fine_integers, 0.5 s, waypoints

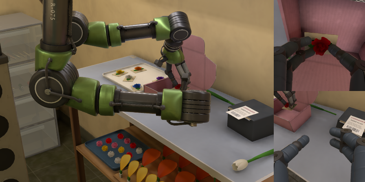R 428 -241 128, 81 43 -40, 50 -86 10, 37, tips 0 -27 145, 12 26 147, -12 26 147. L 567 -15 84, 17 -14 -98, 1 99 -14, 26, tips 0 25 145, 12 -22 147, -12 -15 146. Base. Camera -326 -1044 651, 52 76 -40, 81 -58 -4
42831,-24125,12778,-23612,-7141,-15906,3674,0,-2738,14549,1151,2646,14666,-1152,2646,14666,56658,-1451,8393,47,29670,-2060,2648,0,2507,14497,1151,-2232,14665,-1152,-1469,14642,0,0,0

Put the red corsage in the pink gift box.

42761,-24126,12811,-23599,-7156,-15937,3717,0,-2797,14537,1152,2649,14609,-1151,2649,14609,58595,-2015,2726,10,29990,-2125,1123,0,2178,14397,1152,-1928,14563,-1151,-1130,14528,6,3,1
